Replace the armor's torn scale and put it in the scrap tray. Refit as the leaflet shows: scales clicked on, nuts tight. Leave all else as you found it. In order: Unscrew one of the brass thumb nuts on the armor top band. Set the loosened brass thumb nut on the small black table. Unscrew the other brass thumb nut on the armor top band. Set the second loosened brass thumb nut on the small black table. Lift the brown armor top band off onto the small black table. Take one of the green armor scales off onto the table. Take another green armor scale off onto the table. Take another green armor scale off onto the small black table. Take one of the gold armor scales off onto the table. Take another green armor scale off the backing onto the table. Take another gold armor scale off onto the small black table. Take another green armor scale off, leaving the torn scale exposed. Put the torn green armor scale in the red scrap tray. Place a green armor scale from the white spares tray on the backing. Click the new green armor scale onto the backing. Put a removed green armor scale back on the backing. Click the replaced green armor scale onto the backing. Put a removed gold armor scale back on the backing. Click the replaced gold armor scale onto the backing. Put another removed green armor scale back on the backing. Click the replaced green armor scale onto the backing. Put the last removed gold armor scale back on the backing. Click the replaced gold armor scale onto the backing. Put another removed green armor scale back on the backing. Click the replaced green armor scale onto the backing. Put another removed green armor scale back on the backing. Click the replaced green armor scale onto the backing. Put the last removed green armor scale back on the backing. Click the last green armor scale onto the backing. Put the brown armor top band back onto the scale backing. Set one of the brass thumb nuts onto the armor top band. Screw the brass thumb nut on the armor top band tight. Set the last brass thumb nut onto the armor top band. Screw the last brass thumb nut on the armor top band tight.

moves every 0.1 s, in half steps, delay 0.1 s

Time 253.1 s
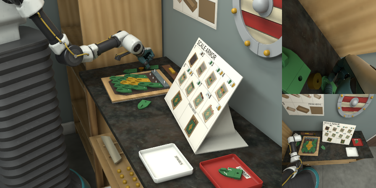C526 R500685708550586508496493600000t518536605i519556607m507544572r490540565l478539558e413638639

Rt501505498m500500497r500500497
R496496500i501495498m500500497r500500497l501501498
R496494500t500503499i500497499m500500497r500500497l500500498
R498492500m500500497r500500497l500500498
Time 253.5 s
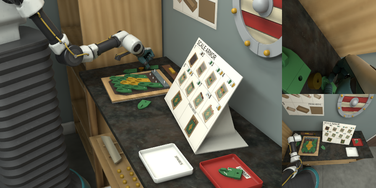C526 R500685708550586508496493600000t518536605i519555607m507544569r490540562l479540556e413639639

R498488500t500501500i500499500m500500497r500501498l500500498
R498482502l500501499
R498476500r500502500
R498468500t500503499i500498499m500500501
